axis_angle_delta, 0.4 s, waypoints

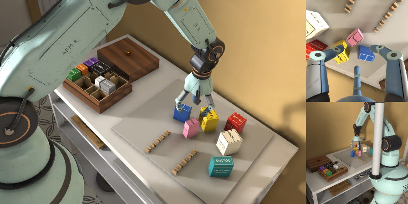R 530 -104 119, 0 1 -100, -11 99 1, 72, tips 0 -44 146, 38 22 147, -38 22 146. Base. Camera -69 -485 824, 51 49 -71, 73 -68 5

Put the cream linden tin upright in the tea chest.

position: 3.1 -14.7 -0.8; rotation: -0.88 -0.48 0.05 0.7; gripper: 7.2; thumb: 0.0 0.0 0.0; index: 0.0 0.0 0.0; middle: 0.0 0.0 0.0
